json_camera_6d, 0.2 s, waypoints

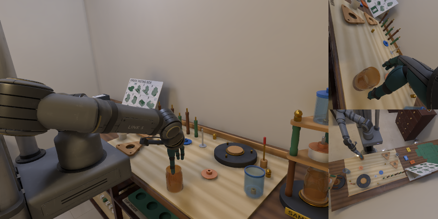R 42 183 686, 8 95 30, 31 -31 90, 74, tips 13 -4 104, 18 83 106, 3 83 105. Base. Camera 492, -8 -95 -30
{"arm": {"position": [0.042, 0.183, 0.686], "rotation": [-0.949, -0.018, 0.315, 0.305, -0.307, 0.902], "gripper": 0.074, "thumb": [0.013, -0.004, 0.104], "index": [0.018, 0.083, 0.106], "middle": [0.003, 0.083, 0.105]}, "base": [0.000, 0.000, 0.000]}

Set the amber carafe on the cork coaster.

{"arm": {"position": [0.034, 0.208, 0.697], "rotation": [-0.949, -0.019, 0.315, 0.305, -0.307, 0.902], "gripper": 0.075, "thumb": [0.013, -0.004, 0.104], "index": [0.018, 0.083, 0.106], "middle": [0.003, 0.083, 0.105]}, "base": [0.000, 0.000, 0.000]}
